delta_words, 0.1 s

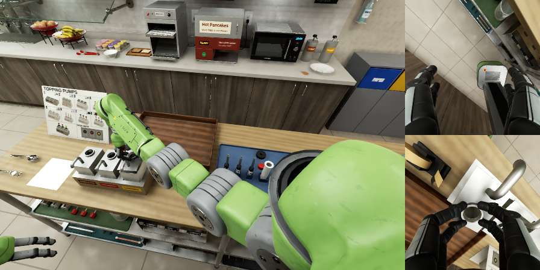R -309 613 491, 0 100 0, -85 0 -53, 17, tips 19 -17 145, 18 17 145, -18 18 145, -18 -19 145. L -509 611 93, 0 100 0, 82 0 57, 126, tips 18 74 147, 18 -74 147, -18 -74 147, -18 74 147. Base. Head -35 45. Camera 800, 0 71 71, 100 0 0

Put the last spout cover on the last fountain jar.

R right 1 up 1 tipaway 0 close 15t498516493i503472486m503471485r503532484 L right 0 tipaway 0 B500500500
